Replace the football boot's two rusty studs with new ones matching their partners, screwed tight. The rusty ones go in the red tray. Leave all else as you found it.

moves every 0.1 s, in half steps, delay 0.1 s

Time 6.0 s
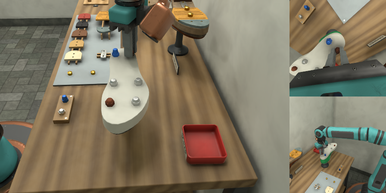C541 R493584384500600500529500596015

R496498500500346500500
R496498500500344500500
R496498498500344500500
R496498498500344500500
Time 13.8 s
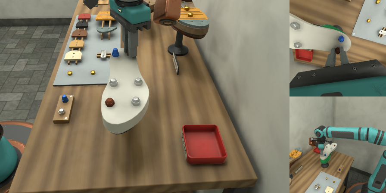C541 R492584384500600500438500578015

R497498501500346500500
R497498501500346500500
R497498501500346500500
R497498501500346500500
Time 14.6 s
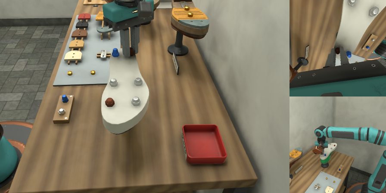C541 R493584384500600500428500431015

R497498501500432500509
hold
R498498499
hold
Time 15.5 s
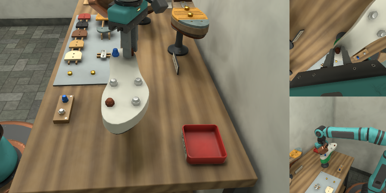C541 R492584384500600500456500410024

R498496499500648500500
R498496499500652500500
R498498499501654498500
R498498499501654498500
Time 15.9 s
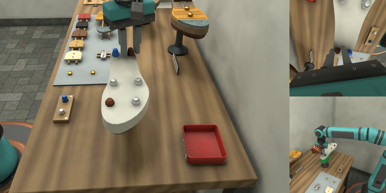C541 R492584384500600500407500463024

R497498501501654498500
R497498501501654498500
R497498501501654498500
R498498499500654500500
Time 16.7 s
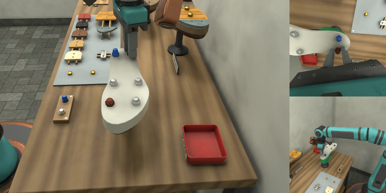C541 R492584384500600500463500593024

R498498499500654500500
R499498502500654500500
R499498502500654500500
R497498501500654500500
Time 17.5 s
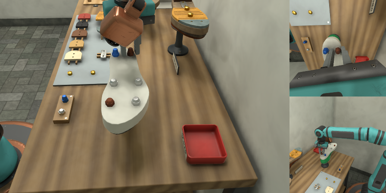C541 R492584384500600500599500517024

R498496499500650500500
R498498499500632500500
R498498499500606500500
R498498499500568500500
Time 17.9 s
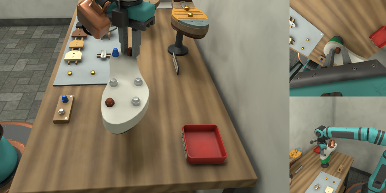C541 R492584384500600500580500440024

hold
hold
R497498501502504501476
hold
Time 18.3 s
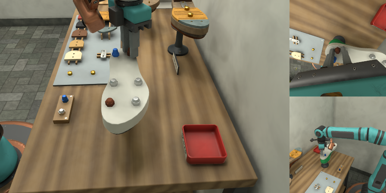C541 R492584384500600500559500419024

hold
hold
hold
hold
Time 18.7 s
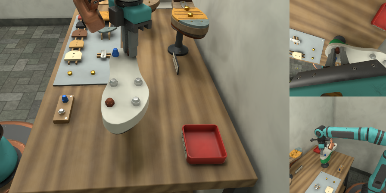C541 R492584384500600500559500419015

R500498500501454498500
R500498500500406500500
R500498500500368500500
R497498501498352499500
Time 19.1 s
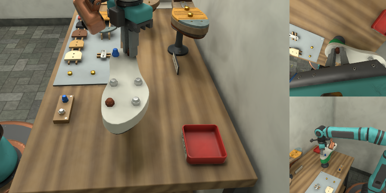C541 R492584384500600500572500431015

R497498501499348497500
R497498501501346498500
R497498501500346500500
R497498501500346500500
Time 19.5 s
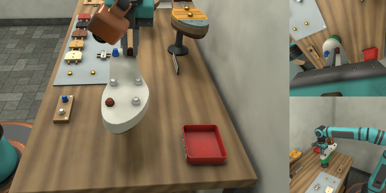C541 R493584384500600500600500505015

R497498501500346500500
R497498501500346500500
R497498501500346500500
R497498501500348500500
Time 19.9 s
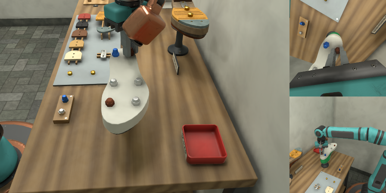C541 R493584384500600500563500578015

R497498501500348500500
R497498501500346500500
R496498500500346500500
R496498500500346500500
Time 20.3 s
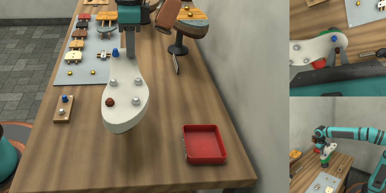C541 R493584384500600500485500599015

R496498498500346500500
R496498498500346500500
R496498498499346502500
R496498498499346502500
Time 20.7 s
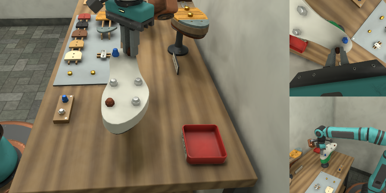C541 R493584384501600500423500564015

R498498499499346502500
R498498499500346500500
R498498499500346500500
R498498499500350500500
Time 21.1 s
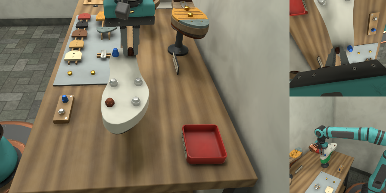C541 R492584384500600500403500475015

R498498499498368499500
R498498499498394499510
R498498499498432499509
hold
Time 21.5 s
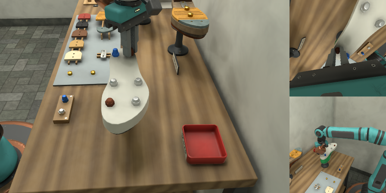C541 R492583384500600500446501416019

hold
R498498499500496500500
hold
hold
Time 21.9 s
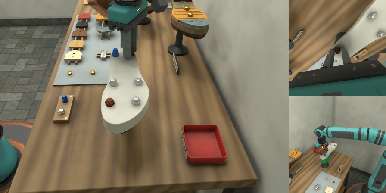C541 R492584384500600500460500409024

hold
R498498499500546500500
R497498501500594500500
R497498501500632500500
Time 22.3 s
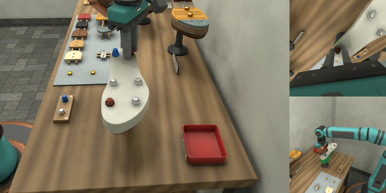C541 R492584384500600500451500413024

R497498501500648500500
R498496499501652498500
R498496499501654498500
R498496499501654498500
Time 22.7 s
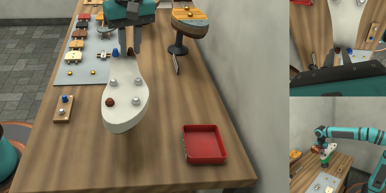C541 R492584384500600500404500473024

R498498499501654498500
R498498499501654498500
R498498499501654498500
R498498499501654498500
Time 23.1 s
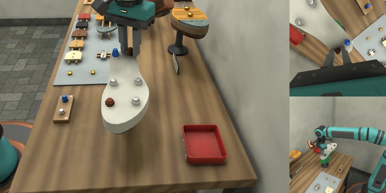C541 R492583384500600500416500554024

R497498501500654500500
R497498501500654500500
R497498501500654500500
R498498499501652498500
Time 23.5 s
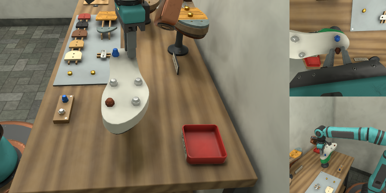C541 R492583384500600500483500599024

R498498499501652498500
R500498500501654498500
R500498500500654500500
R500498500500654500500
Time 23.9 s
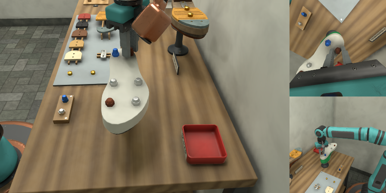C541 R492583384501600500562499579024

R498498499500654500500
R497498501500654500500
R497498501502654501500
R497498501502654501500
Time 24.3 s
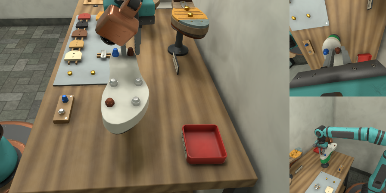C541 R492583384500600500600500507024

R498498499502650501500
R498498499500632500500
R498498499500606500500
R498498499500568500500
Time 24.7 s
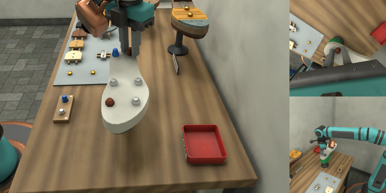C541 R492583384500600500575500434024

hold
hold
R498498499500504500476
hold
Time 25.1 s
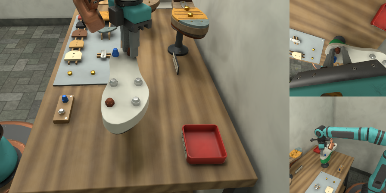C541 R492584384500600500559500419024

hold
hold
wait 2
R497498501500454500500
R497498501500406500500
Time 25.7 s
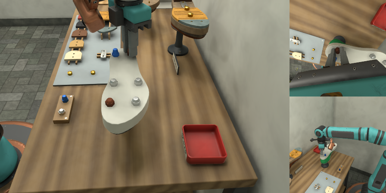C541 R492584384500600500559500419015

R497498501500366500500
R497498501500352500500
R497498501500348500500
R497498501500346500500
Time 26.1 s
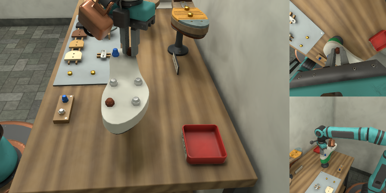C541 R492583384500600500593500464015

R497498501500346500500
R497498501500346500500
R497498501500346500500
R497498501500346500500
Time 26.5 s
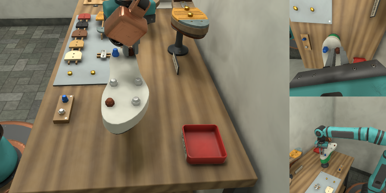C541 R493583384500600500589500545015

R497498501500346500500
R497498501500346500500
R497498501500346500500
R497498501500346500500
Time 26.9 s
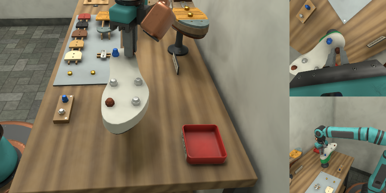C541 R493583384500600500527500596015

R497498501500346500500
R497498501500346500500
R498498499500346500500
R498498499500346500500
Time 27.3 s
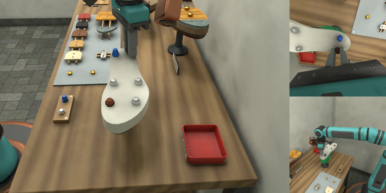C541 R493583384500600500446500584015

R498498499500346500500
R498498499500346500500
R498498499500346500500
R498498499500346500500
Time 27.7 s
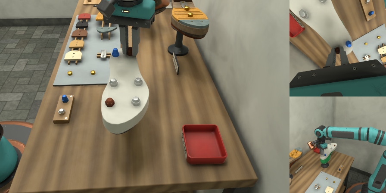C541 R493583384500600500401500517015

R498498499500346500500
R498498499498350499500
R498498499498368499500
R498498499498394499510
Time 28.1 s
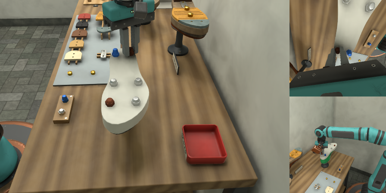C541 R492583384500600501421501438015

R498498499500432500509
R498498499500464500500
hold
hold
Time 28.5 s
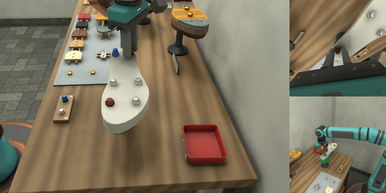C541 R492583384500600501458501409024

hold
hold
R497498501500546500500
R497498501500592500500
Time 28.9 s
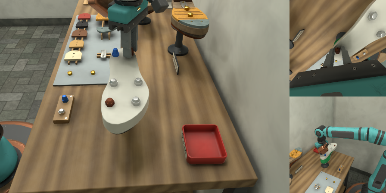C541 R492583384500600500459501409024

R497498501500632500500
R498498499500648500500
R498496499500652500500
R498496499500654500500
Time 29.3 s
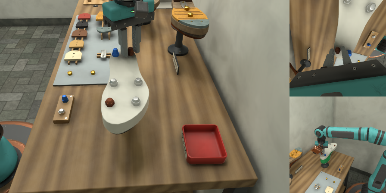C541 R492583384500600500411500454024

R498498499501654498500
R498498499501654498500
R498498499501654498500
R498498499500654500500
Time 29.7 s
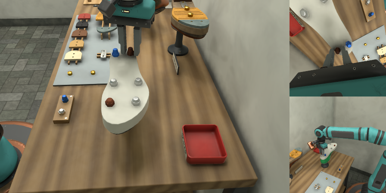C541 R492583384500600500406500535024

R497498501500654500500
R497498501500654500500
R497498501501654498500
R498498499501654498500
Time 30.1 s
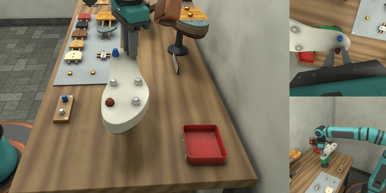C541 R492583384500600500463500593024

R498498499500654500500
R500498500500652500500
R500498500500652500500
R498498499500652500500
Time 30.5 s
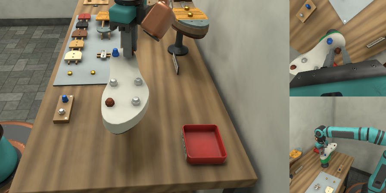C541 R492583384500600500544500590024

R497498501500654500500
R497498501500654500500
R497498501500654500500
R498498499500654500500
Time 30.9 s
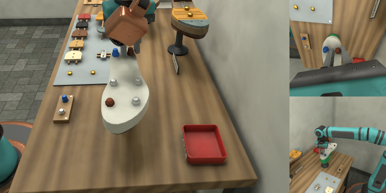C541 R492583384500600500596500528024

R498498499500654500500
R498498499500650500500
R498498499500632500500
R498496499502606501500
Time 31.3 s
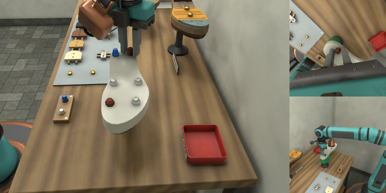C541 R492583384500600500590500456024

R498496499502568501500
R498498499500536500500
R498498499500514500500
R499498502500504500476
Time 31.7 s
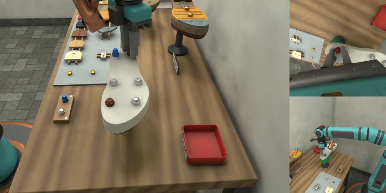C541 R492583384500600500560500420024

hold
hold
hold
hold
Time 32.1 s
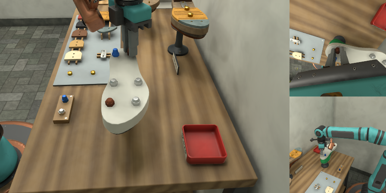C541 R492583384500600500559500419015

hold
R498496499500466500500
R498496499500428500500
R497494501500388500500
R497492501500366500500
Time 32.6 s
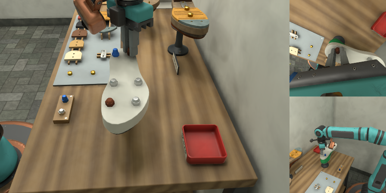C541 R492583384500600500574500433015

R497492501500354500500
R497492501500350500500
R497492501500348500500
R497492501501346498500
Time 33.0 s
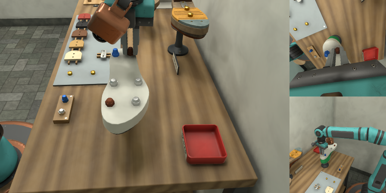C541 R493583384500600500600500505015

R497492501501346498500
R497492501501346498500
R497492501500346500500
R497492501500346500500
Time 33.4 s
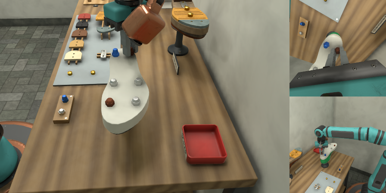C541 R493583384500600500564500577015

R497492501500346500500
R497492501500346500500
R497492501500346500500
R497492501500346500500
